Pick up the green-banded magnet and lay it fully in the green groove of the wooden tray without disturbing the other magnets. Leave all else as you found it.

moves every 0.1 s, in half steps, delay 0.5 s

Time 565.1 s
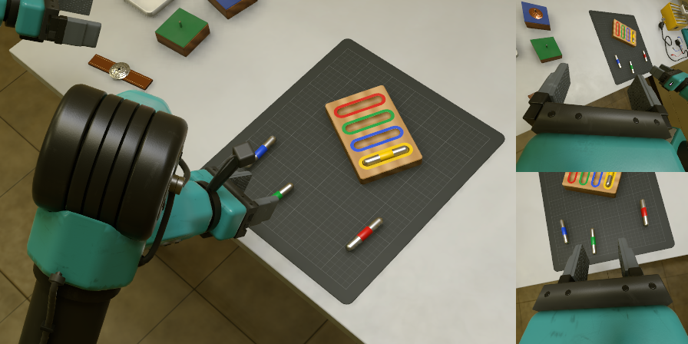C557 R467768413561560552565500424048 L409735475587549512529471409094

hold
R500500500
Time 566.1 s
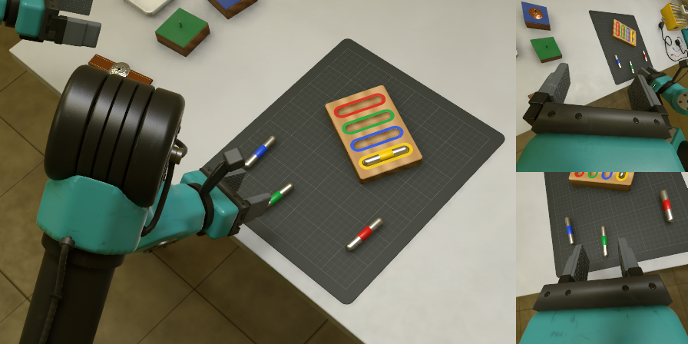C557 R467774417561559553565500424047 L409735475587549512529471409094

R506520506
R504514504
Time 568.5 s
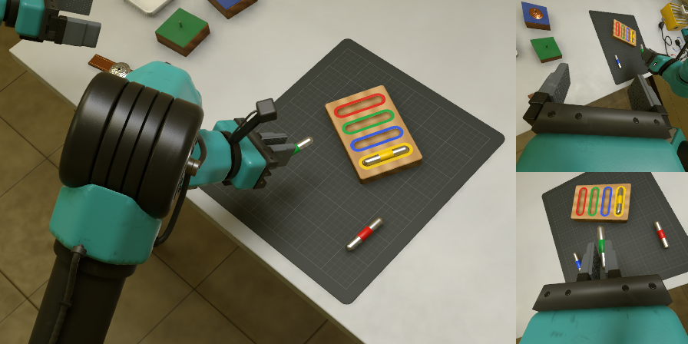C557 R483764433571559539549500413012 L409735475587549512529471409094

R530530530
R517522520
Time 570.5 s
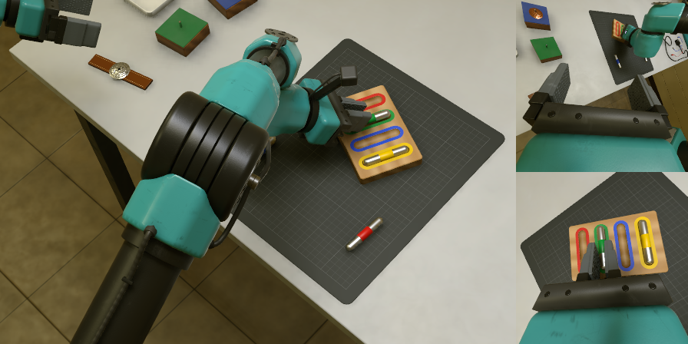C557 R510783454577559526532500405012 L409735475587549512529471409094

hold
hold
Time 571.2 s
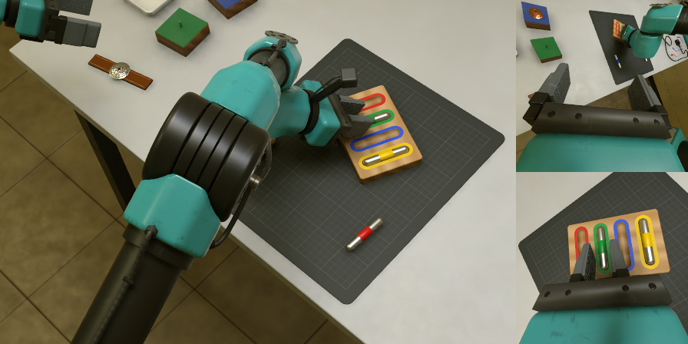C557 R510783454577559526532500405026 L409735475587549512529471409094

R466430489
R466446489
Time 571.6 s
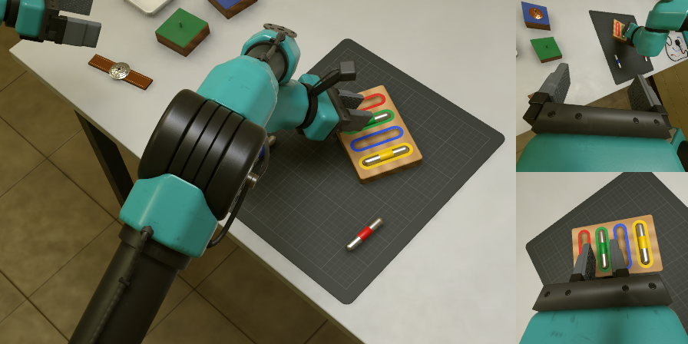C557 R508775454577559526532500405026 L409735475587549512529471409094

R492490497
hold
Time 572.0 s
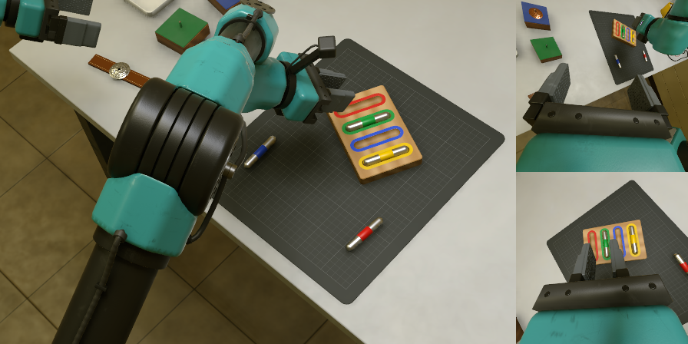C557 R501761451577559526532500405026 L409735475587549512529471409094

hold
hold
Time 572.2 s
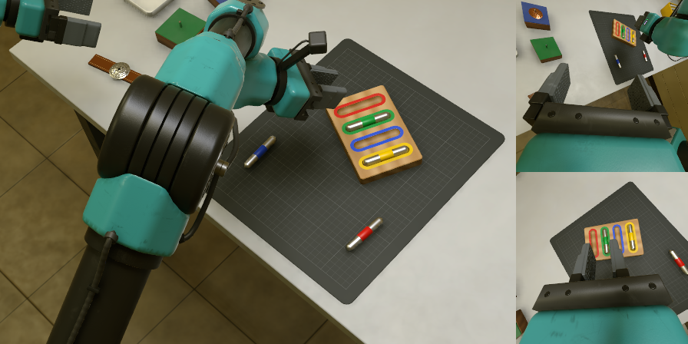C557 R499758451577559526532500405026 L409735475587549512529471409094

hold
hold
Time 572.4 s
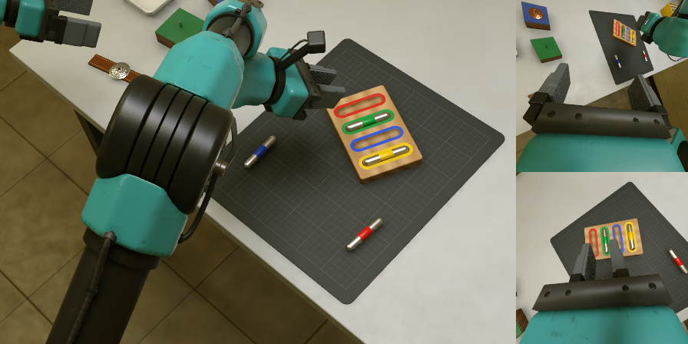C557 R499758451577559526532500405026 L409735475587549512529471409094

hold
hold
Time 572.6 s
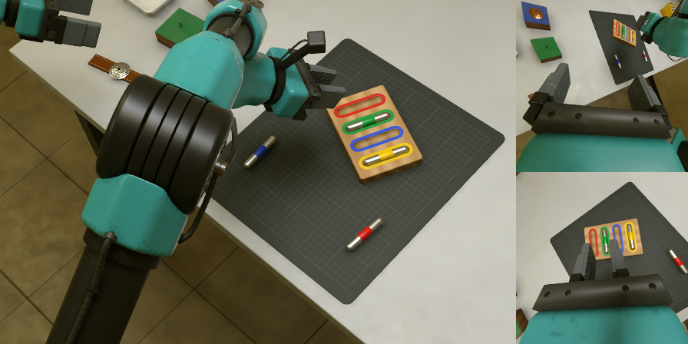C557 R499758451577559526532500405026 L409735475587549512529471409094

hold
hold
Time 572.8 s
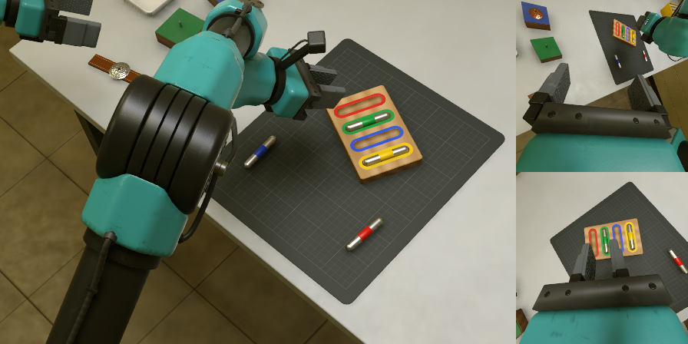C557 R499759451577559526532500405026 L409735475587549512529471409094

hold
hold
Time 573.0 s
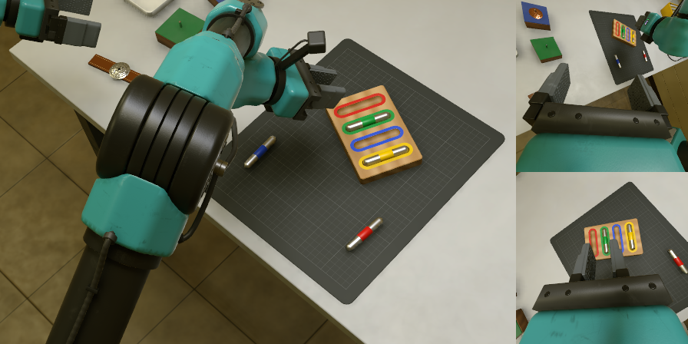C557 R499759451577559526532500405026 L409735475587549512529471409094

done
